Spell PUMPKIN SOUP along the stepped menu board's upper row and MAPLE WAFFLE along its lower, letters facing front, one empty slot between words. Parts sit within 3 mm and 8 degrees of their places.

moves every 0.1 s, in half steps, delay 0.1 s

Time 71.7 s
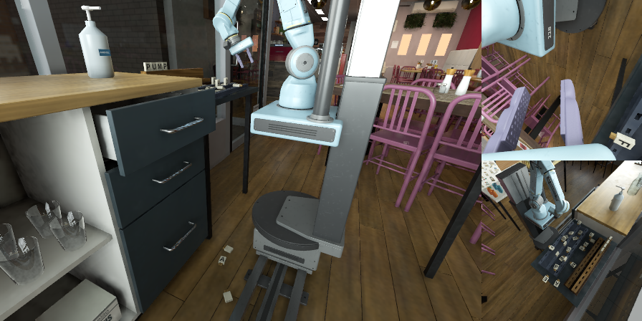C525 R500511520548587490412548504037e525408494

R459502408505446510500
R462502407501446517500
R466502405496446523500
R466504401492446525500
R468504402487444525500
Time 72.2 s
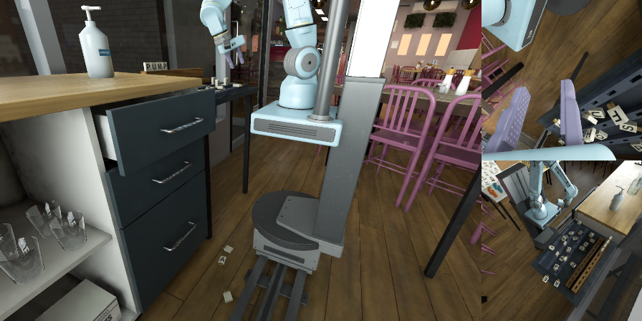C525 R490511494533593515416536459037e531406485

R470502398485442526500
R474502396484442523500
R478504396484440519500
R481506395487436513500
R485510397492434509500
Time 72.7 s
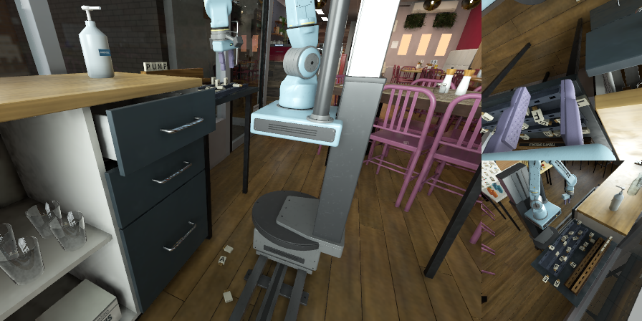C525 R482512466504599513448513416037e535405480

R492524400498438508500
R501540405499442509500
R509554412500448507500
R512564418500452507500
R513570424498454508500
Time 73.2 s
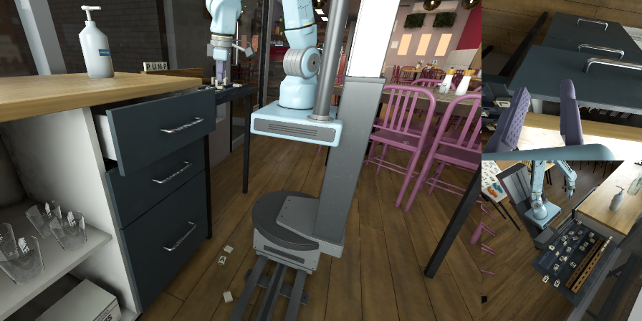C525 R482523439491599510500510401037e526411466

R514572429498456508500
R518580431498456508500
R520584435498456508500
R521584442496454507500
R520586447495452509500
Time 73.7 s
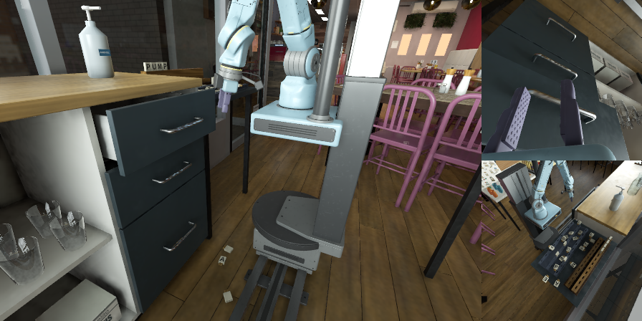C525 R487546418481598500546509412037e520422444

R522592452493448508500
R524596456491442507500
R523596462491440507500e563600372
R523596462490440505500e551610388
R520598467488440504500
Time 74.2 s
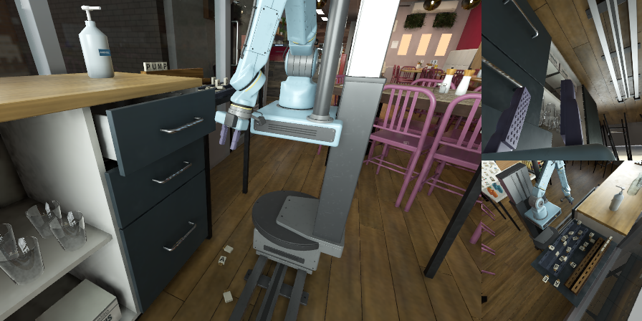C525 R494570407479597484582508443037e533447411

R519598469487440502500
R519600472487440499500
R519600476488442497500e484616457
R519600481489444496500e480616467
R518598485489444496500e473612479
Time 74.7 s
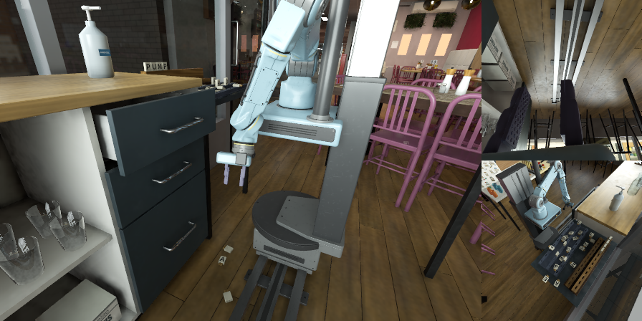C525 R500597399496594465600503496037e531479396

R513584489490452494500e471594490
R511566493493462496500
R504542498495476497500
R500520500497490498500
hold
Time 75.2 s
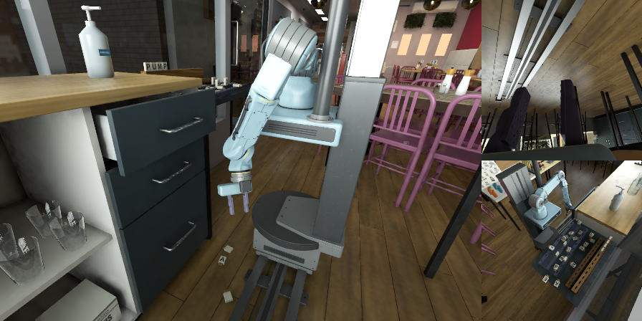C525 R504615396513591461595500531037e526496395

R500502500
hold
hold
hold
R500506500e503508499
R500512500e503514499
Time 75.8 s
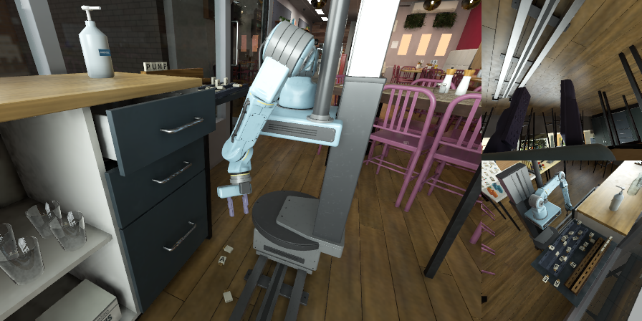C525 R504617396513591460595500532037e526497395

R500520500e503520499
R500524500e503524499
R500530500e500532500
R500536500e500536500
R500544500e500542500
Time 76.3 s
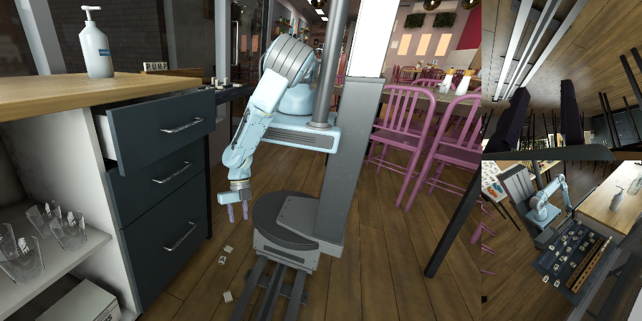C525 R504624396513591460595500532037e527504395

R500550500e500548500
R500552500e500550500
R500550500e497550501
R500548500e500546500
R500544500e500544500
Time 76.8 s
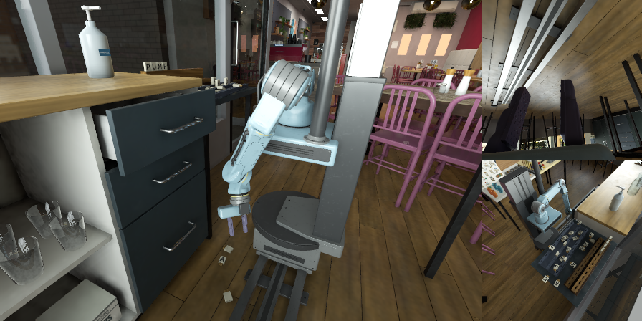C525 R504638396513591460595500532037e526518395

R500542500e500542500
R500542500e500540500
R500542500e500542500
R500542500e500542500
R500540500e500540500
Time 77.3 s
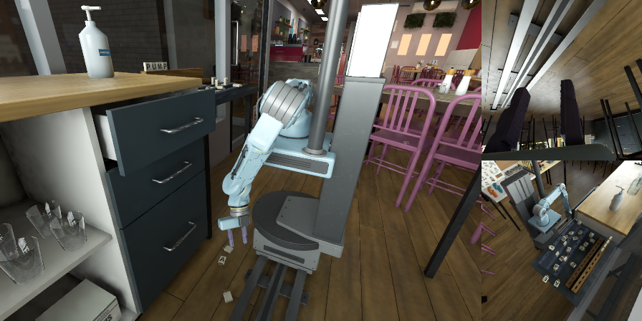C525 R504651396513591460595500532037e526530395

R500538500e500538500
R500536500e500536500
R500538500e500538500
R500538500e500538500
R500538500e500538500
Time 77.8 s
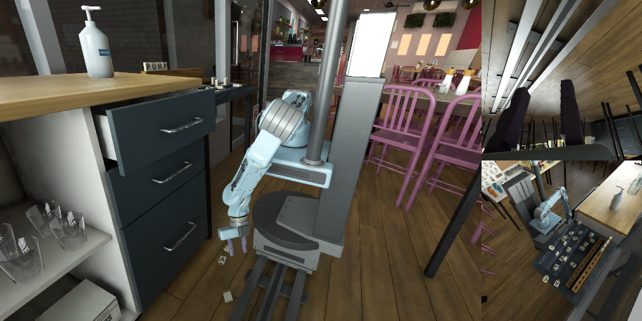C525 R504661396513591460595500532037e526541395

R500538500e500538500
R500540500e500540500
R500534500e502534501
R500538500e500538500
R500540500e500540500
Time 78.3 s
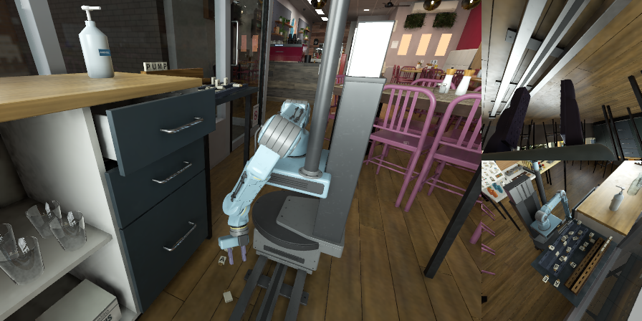C525 R504672396513591460595500532037e526552395

R500540500e500540500
R500538500e500538500
R500538500e500538500
R500536500e500536500
R500538500e500536500
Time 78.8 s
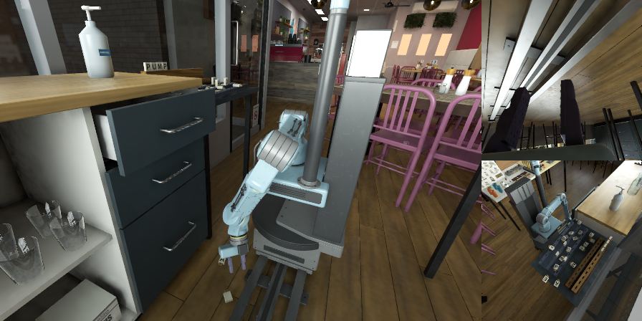C525 R504682396513591460595500532037e526562395

R500540500e500540500
R500542500e500542500
R498540499e500540500
R500540500e500540500
R500538500e500538500
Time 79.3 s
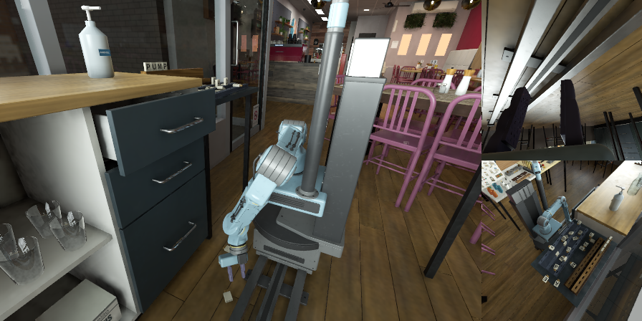C525 R504694396513591460595500532037e526573395

R500536500e503536499
R499540502e500540500
R500540500e500540500
R500540500e500540500
R500540500e500540500
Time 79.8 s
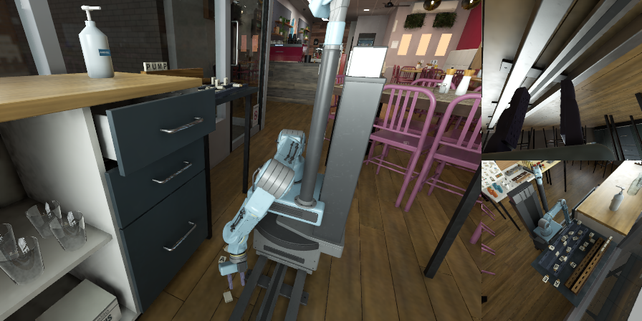C525 R504704396513591460595500532037e526584395

R500540500e500540500
R500536500e500536500
R500534500e502534501
R500528500e504528500
R500520500
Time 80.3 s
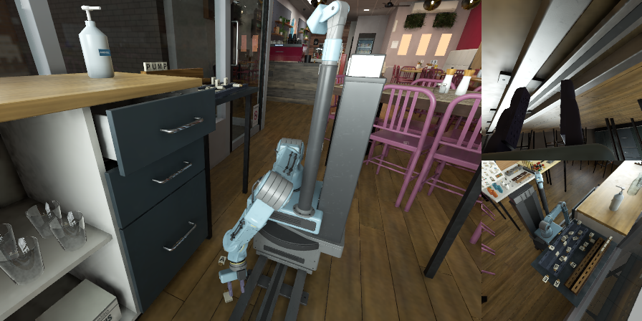C525 R504715396513591460595500532037e527594395

R500514500e500512500
hold
hold
hold
hold
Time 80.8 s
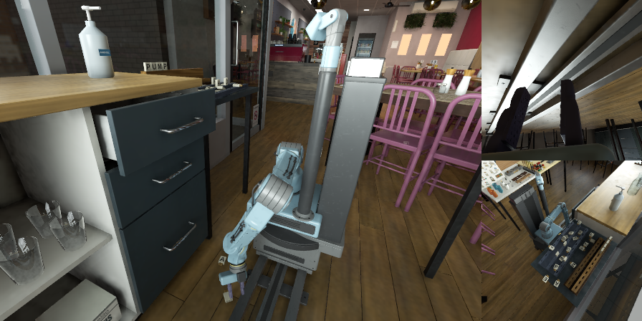C525 R504716396513591460595500532037e526596395

hold
R498502503
R495502509502500501500
R487504522505500503500
R477506538510500503500
R471512552514500504500
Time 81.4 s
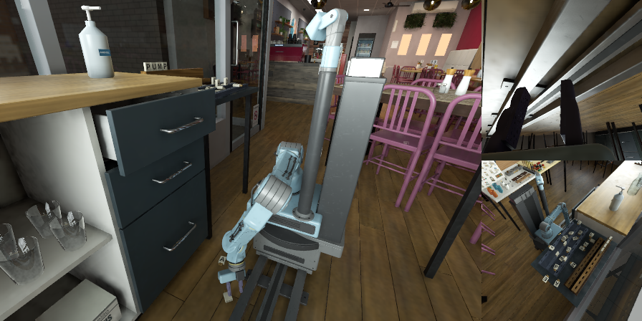C525 R501716401512593464595500532037e525597395

R466520561517500506500e492530502
R469534563521500508500
R478544557523500509500
R487544541521498508500
R492542528517498506500
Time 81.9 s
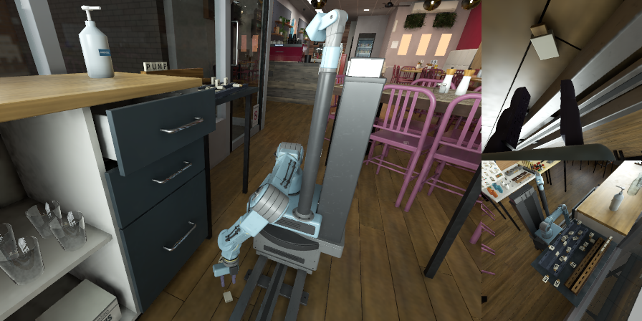C525 R494726416506598482595500532037e525607395

R495528516511500504500e519532495
R499514506e514518497
R500506500502500501500
hold
hold
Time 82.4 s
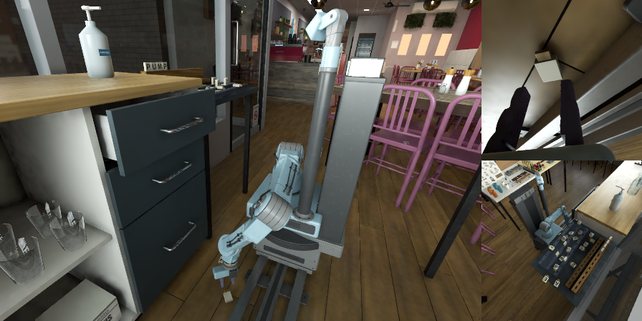C525 R494730418504599488595500532037e527612395

hold
R502500501503496499500
R501498503506490494500
R500498504514476488500
R499498506522460483500e508508498
R498496508529444478500e532530493
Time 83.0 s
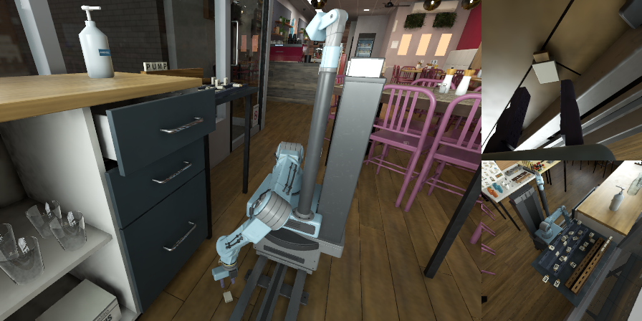C525 R494730419511599496589491544037e528612395

R496494511535434477500e542542492
R490492513535426481500e534532494
R487490513530420485500e514510497
R482488510520416491500e507488497
R477490503509414493500e499474497
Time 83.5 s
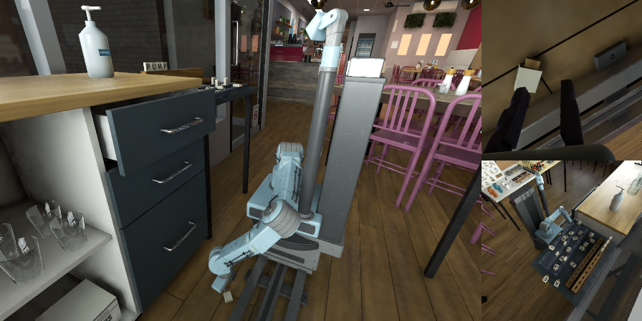C525 R491728422516592537539460583037e534617393

R472490488499416486500e488472500
R468490479495420474500e476480504
R467490473497422466500e470484508
R468492472500422465500e470496508
R476498474503420472500
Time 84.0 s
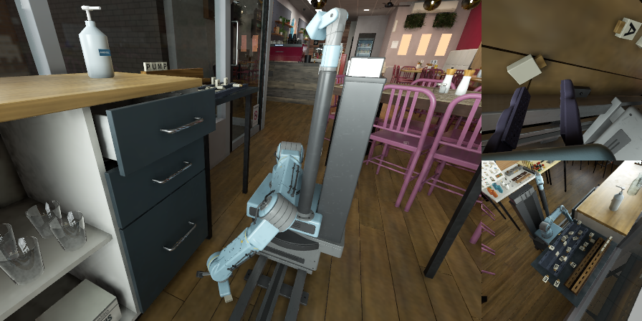C525 R482725417504590543453464580037e528612394

R485502479501418482500
R492512481503414488500
R496518484505414491500
R500524484505416491500e524506496
R503528483503416490500e503500499
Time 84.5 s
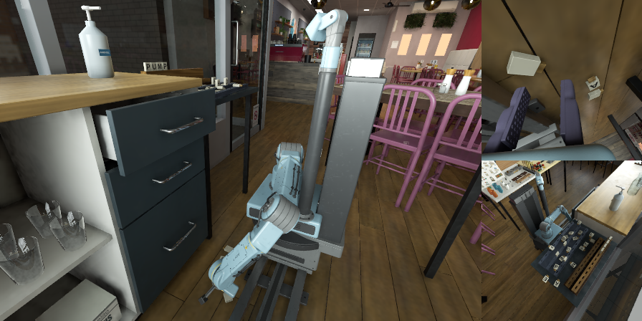C525 R480727412483589542408470527037e535614393

R511534481499420486500e486496503
R520538482496432479500e464496509
R525532485491454469500e424482522
R529526490486476461500e401476534
R521512489488490469500e418478532
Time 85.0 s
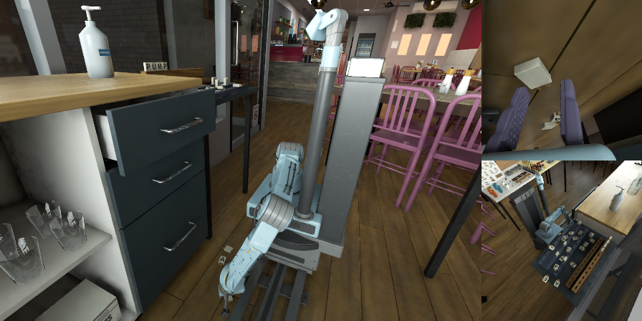C525 R485737408482595525405490469037e520611397

R510506495494498483500e453492521
R504502498
hold
hold
hold
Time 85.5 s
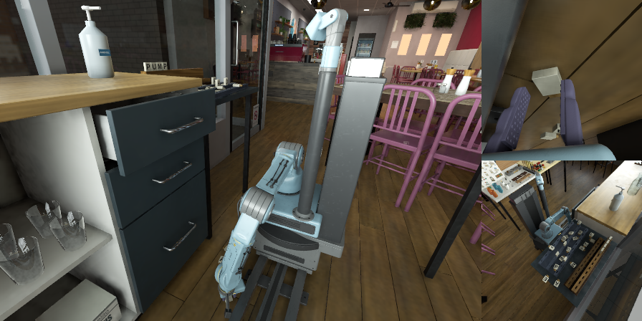C525 R487738407493598520406500467037e515610400

R499502502
R501506503
R500510504
R500510504
R501510505
R501512503
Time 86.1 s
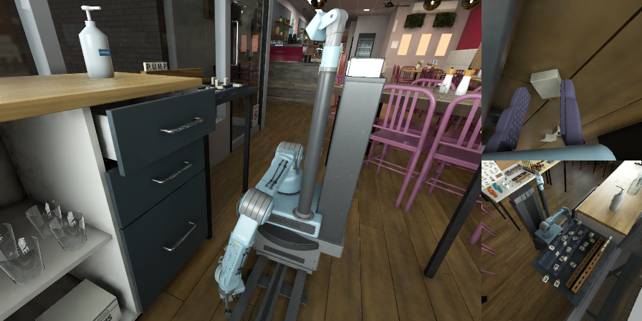C525 R487740408493598520406500467037e514612400

R499512502
R500510500
R500510500e505512499
R502512501e508512498
R502510501e505512499
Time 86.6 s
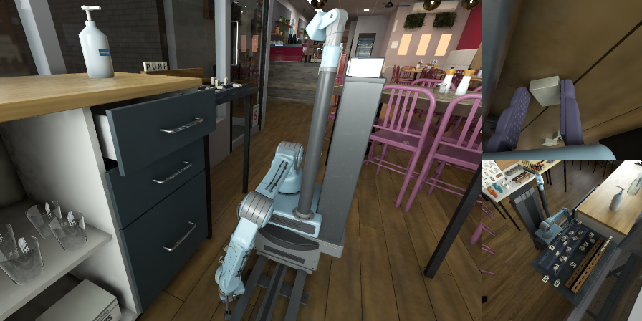C525 R487743408493598520406500467037e515615400

R500506500e503508499
Re500502500
hold
hold
R502500501501500498487
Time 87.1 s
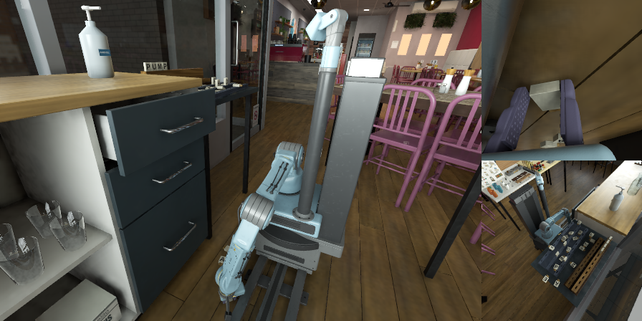C525 R487744408493598520406500467037e515616400

hold
hold
hold
hold
hold
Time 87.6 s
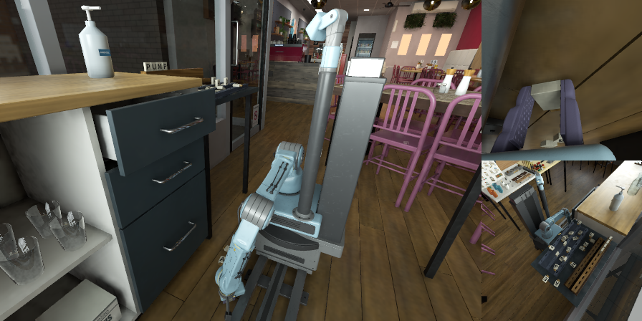C525 R487744408493598521406501467031e515616400

R500500500500500500490
hold
hold
Re487496506
hold
hold
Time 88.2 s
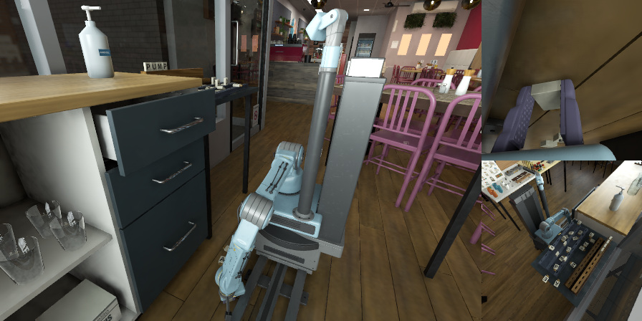C525 R487744408493598521406500467031e514616401

R500496500
R499488502
R498472503
R499456502502498501500
R501440498511496504500
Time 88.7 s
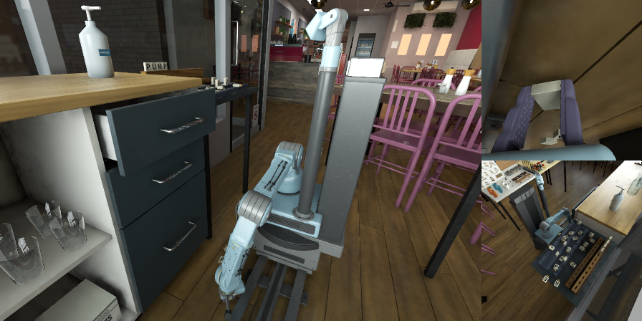C525 R487738409493598521406500466031e514610400

R508432498521494508500e574462465
R516430493531492511500e601472460
R523432488533494511500e604480467
R538448479521514503500e562482481
R549468476508536495500e522482495
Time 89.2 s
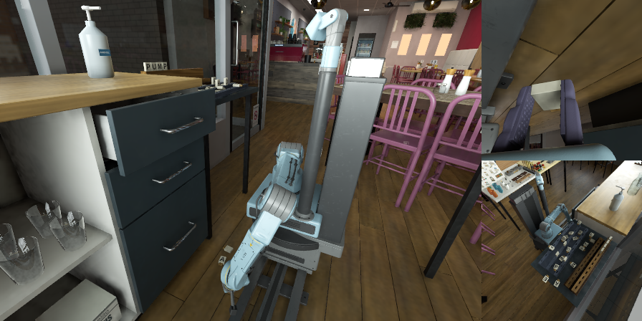C525 R493721406487590542406502466031e535601392

R548482478502548489500e503492499
R541492482500554488500e495502501
R536492482496558488500e478496505
R534496483493558489500e461486511
R529496482492556490500
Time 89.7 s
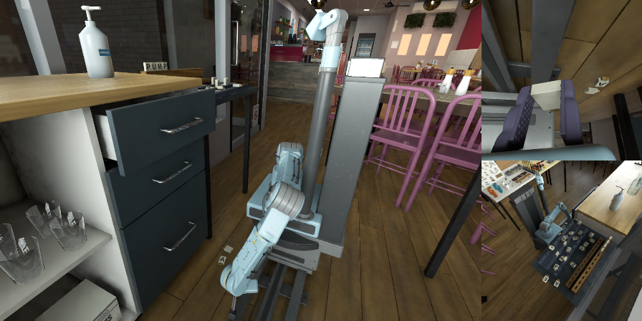C525 R503718401514590541401511511031e531599393

R528498484491556492500
R527500486490556494500
R524498484489552496500
R520498486489546496500
R515500490490536497500
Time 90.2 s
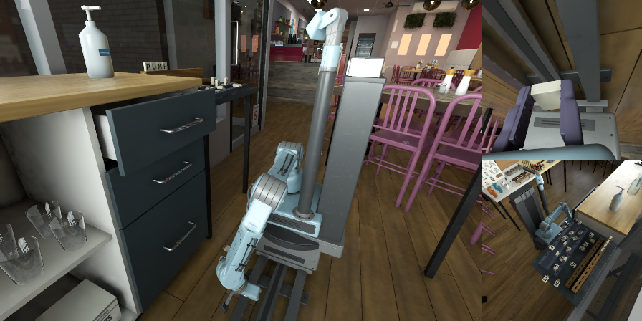C525 R511717396537592516423520560031e520593398

R509500493494520499500
R504500498497510501500
hold
R502500501
hold
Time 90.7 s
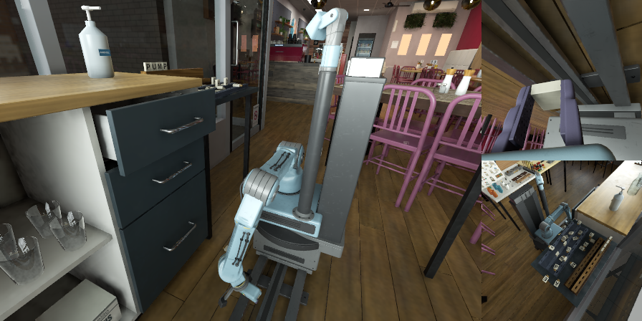C525 R512717395538592509430522567031e517592399

hold
hold
R500496500
R500490500e500492500
R500484500e497486501
R500478500e497478501
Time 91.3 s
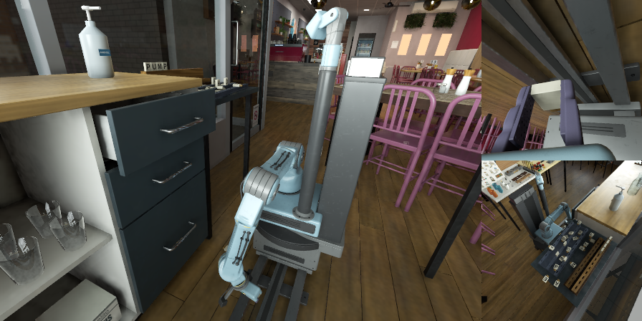C525 R513715395538592510429522567031e517590399

R500472500e500472500
R500464500e500466500
R500458500e500460500
R500454500e500454500
R500450500e503452499
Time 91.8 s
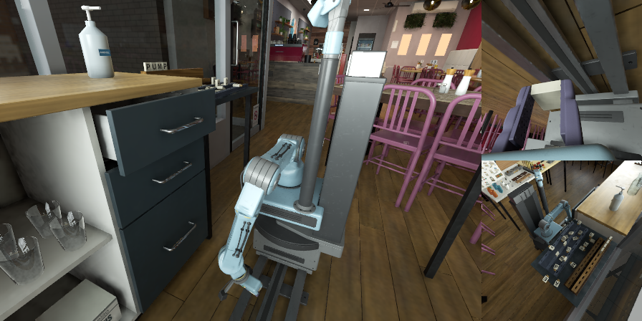C525 R513705395538592510429522567031e517580399

R500452500e503454499
R500458500e500460500
R500464500e497464501
R498458499e500458500
R500458500e500458500
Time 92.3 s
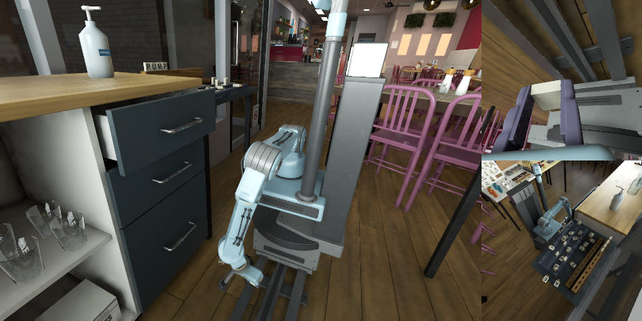C525 R512691395538592510429522567031e517567399

R500458500e500460500
R500462500e500462500
R500464500e500464500
R500464500e500464500
R500462500e500462500
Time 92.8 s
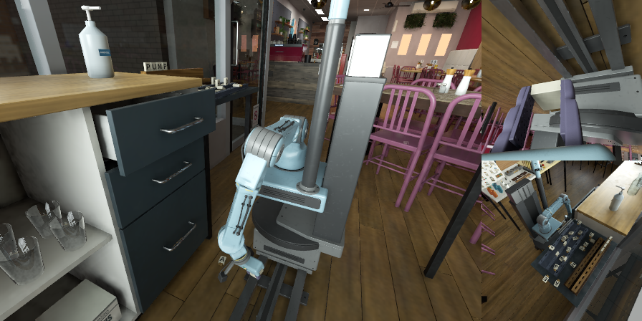C525 R512681395538592510429522567031e517557399

R500462500e500464500
R500466500e500466500
R500470500e498470499
R500464500e500464500
R500462500e500462500
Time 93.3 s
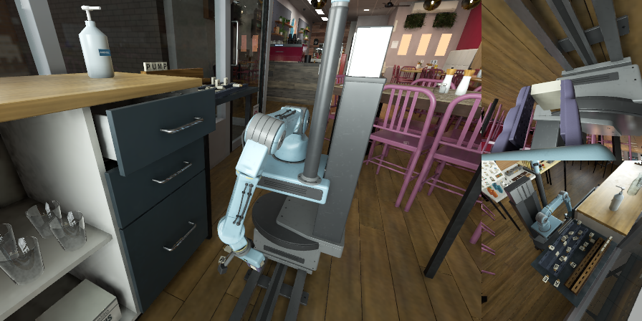C525 R512670395538592510429522567031e517547399

R500462500e500462500
R500462500e500462500
R500460500e500462500
R500460500e500462500
R500466500e500466500
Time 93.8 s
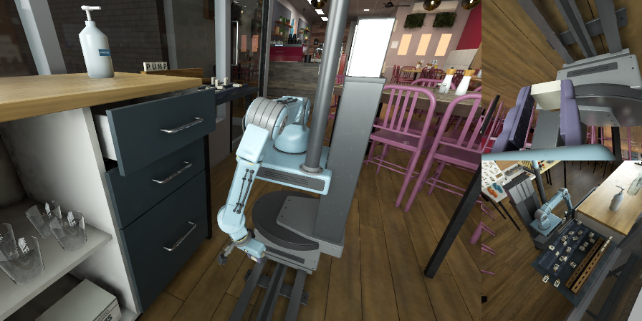C525 R512661395538592510429522567031e517536399

R500470500e500470500
R500470500e500470500
R500468500e497468501
R500462500e500464500
R500464500e501466498
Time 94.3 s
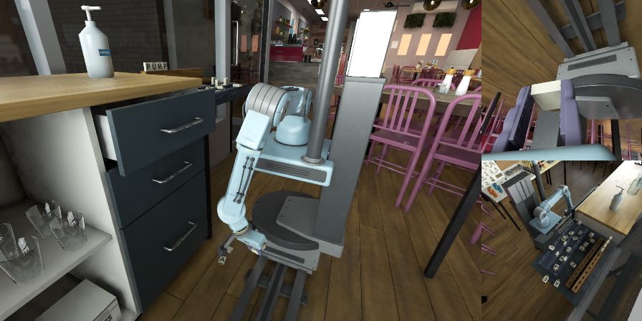C525 R512652395538592510429522567031e517527399

R500464500e500464500
R500466500e498466499
R500460500e500462500
R500462500e500462500
R500460500e500462500
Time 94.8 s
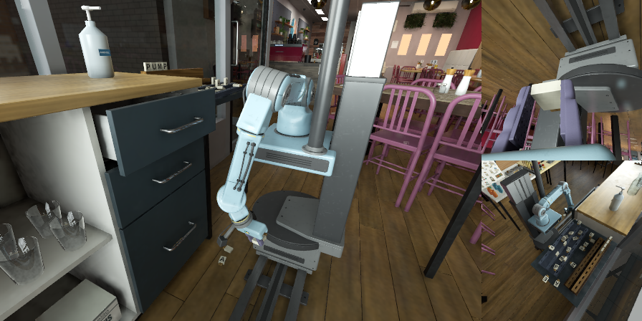C525 R512640395538592510429522567031e517517399

R500466500e500466500
R500468500e500470500
R500470500e500470500
R500468500e500468500
R500466500e500468500
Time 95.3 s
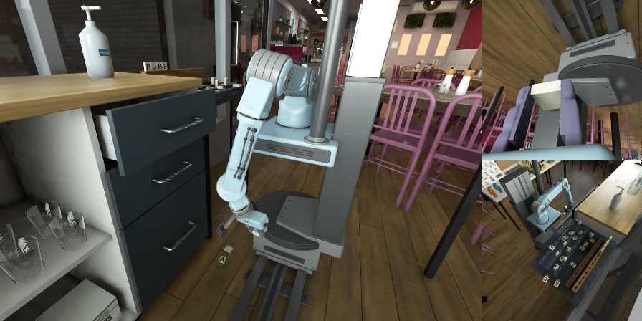C525 R512631395538592510429522567031e517508399

R500470500e500470500
R500472500e498474499
R500464500e498466499
R500460500e497460501
R500466500e498466499
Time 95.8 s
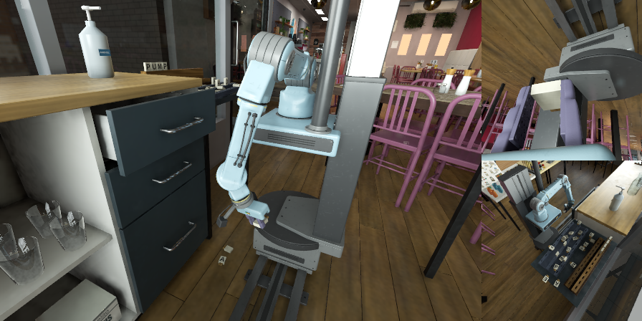C525 R512623395538592510429522567031e517498399

R500472500e501472498
R501478498e501478498
R500482500
R500488500e500490500
hold
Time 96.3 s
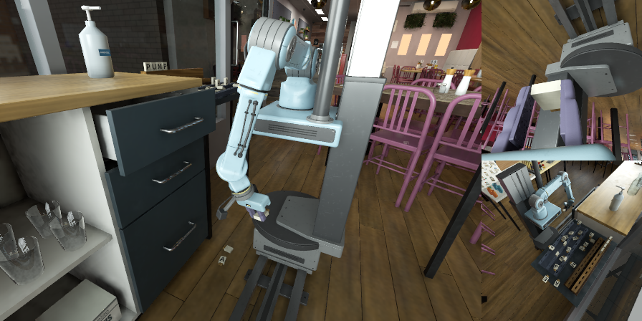C525 R512617395538592510429522567031e517492399

hold
hold
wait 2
Re483494509
Re470494515
Re469494516
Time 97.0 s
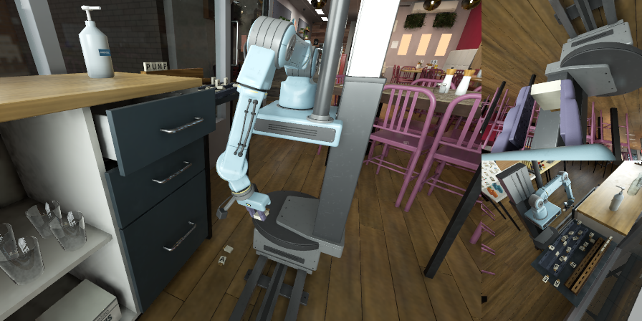C525 R512617395538592510429522567031e514492401

Re472494516
R500498500e472496516
R497494501e485492510
R496486502502502504500e504484500
R491464507506502513500
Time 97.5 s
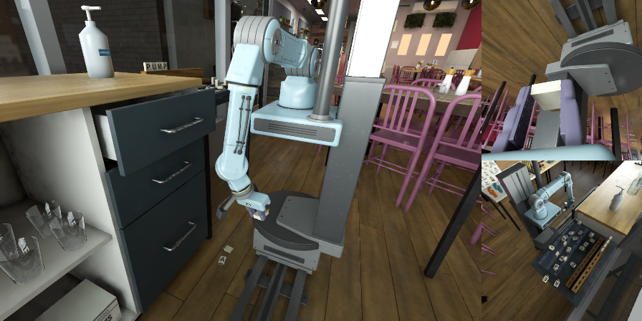C525 R512616395538592510430522568031e509489404

R484440511510504522500
R477416519513506529500
R475400527518508532500
R472392535518510532500
R472388539518510529500
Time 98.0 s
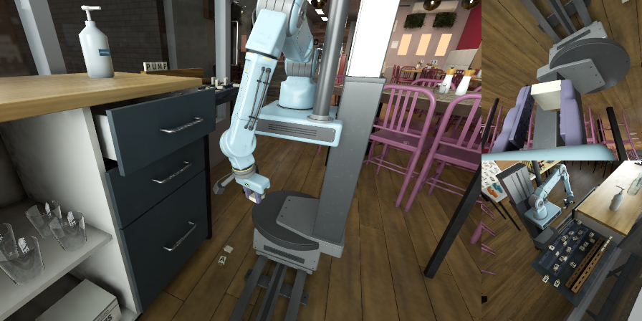C525 R507595400516597520431496573031e529467401

R470392543516508524500e563420519
R471392545514506520500e535414535
R471394552e519416546
R472400555503500502500e515422549
R471402560499498497500e513426552
